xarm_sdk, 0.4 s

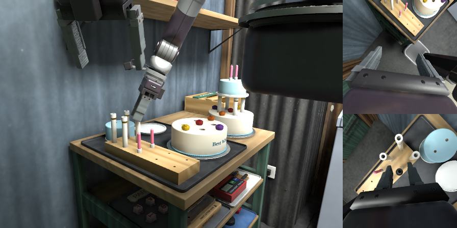R 556 2 130, 24 35 -90, 82 -57 -1, 41. L 343 237 312, 23 -35 -91, -83 -55 0, 94. Base. Camera -9 472 323, 64 -73 -25, -75 -67 2
right.set_servo_cartesian([556.3, 1.8, 130.3, -179.6, -25.3, 54.9])
right.set_gripper_position(370)
left.set_servo_cartesian([342.7, 236.6, 311.6, 180.0, -25.1, -56.4])
left.set_gripper_position(850)
base.move(0.0, 0.0, 0.0)

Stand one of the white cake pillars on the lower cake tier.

right.set_servo_cartesian([557.1, 3.2, 118.2, -179.6, -25.6, 55.0])
right.set_gripper_position(243)
left.set_servo_cartesian([342.3, 236.6, 311.7, 180.0, -25.0, -56.4])
base.move(0.0, 0.2, 0.0)
